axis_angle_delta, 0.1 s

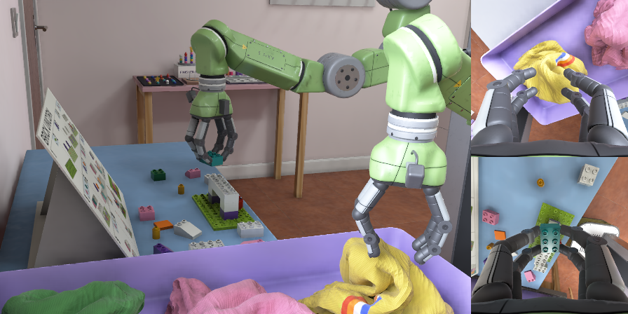R 508 -328 118, 0 -1 -100, -99 -17 0, 25, tips 18 -19 146, 18 22 146, -18 21 146, -18 -20 145. L 539 245 150, 0 0 -100, 71 -71 0, 42, tips 18 29 147, 18 -29 147, -18 -29 147, -18 29 147. Base. Camera 1063 673 460, -50 -81 -29, -85 52 3

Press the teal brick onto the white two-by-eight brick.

right position: 0.3 4.7 0.1; rotation: 0.03 0.02 -1.00 13.5; gripper: 1.0; thumb: 0.0 2.9 -1.6; index: 0.0 -4.2 -2.3; middle: 0.0 -4.0 -2.3; ring: 0.0 3.8 -2.1
left rotation: -0.95 -0.31 0.02 0.1; gripper: 4.2; thumb: 0.0 0.0 0.0; index: 0.0 0.0 0.0; middle: 0.0 0.0 0.0; ring: 0.0 0.0 0.0
base: 0.0 0.0 0.0
